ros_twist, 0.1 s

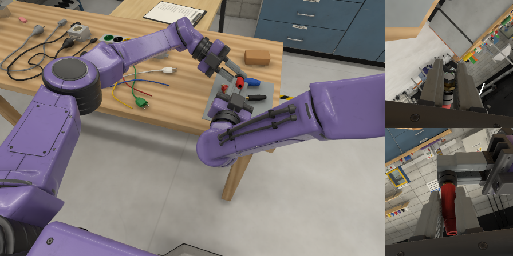R 563 20 176, 100 -5 -3, 6 97 25, 21. L 626 19 151, -17 -89 -42, 45 -45 77, 18. Camera 120 20 576, 56 16 -81, 28 -96 0

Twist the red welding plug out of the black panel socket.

right_twist: {linear: {x: -0.019, y: 0.006, z: 0.000}, angular: {x: 0.00, y: 0.00, z: 0.00}}
right_gripper: {position: 0.000}
left_twist: {linear: {x: 0.000, y: 0.000, z: 0.000}, angular: {x: 0.00, y: 0.00, z: 0.00}}
left_gripper: {position: 0.000}
